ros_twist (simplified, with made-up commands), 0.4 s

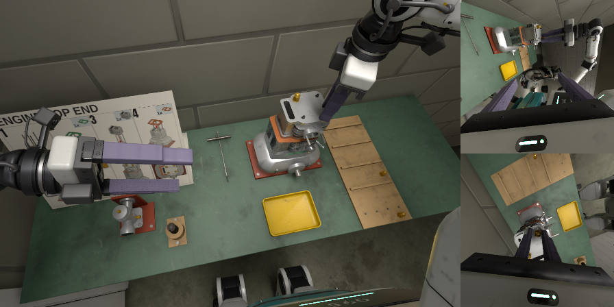R 497 -136 273, 0 1 -100, -87 49 0, 26. L 360 201 334, 0 -94 -34, 1 -34 94, 110. Base. Camera 204 136 708, 44 -7 -90, -14 -99 1

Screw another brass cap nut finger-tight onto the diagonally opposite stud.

right_twist: {linear: {x: 0.002, y: -0.003, z: -0.001}, angular: {x: -0.02, y: 0.00, z: 1.53}}
right_gripper: {position: 0.026}
left_twist: {linear: {x: 0.000, y: 0.000, z: 0.000}, angular: {x: 0.00, y: 0.00, z: 0.00}}
left_gripper: {position: 0.110}
cmd_vel: {linear: {x: 0.000, y: 0.000}, angular: {z: 0.000}}
